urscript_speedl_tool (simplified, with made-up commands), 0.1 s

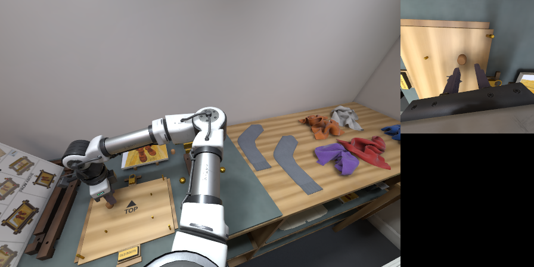R -326 528 277, 0 100 0, -53 0 85, 34. Base. Camera 1431, 0 64 77, 100 0 0

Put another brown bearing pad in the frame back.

speedl(in_tool([-0.223, 0.091, -0.011, 0.00, 0.00, 0.00]), a=5)
rq_move(158)
set_base([0.000, 0.000, 0.00])
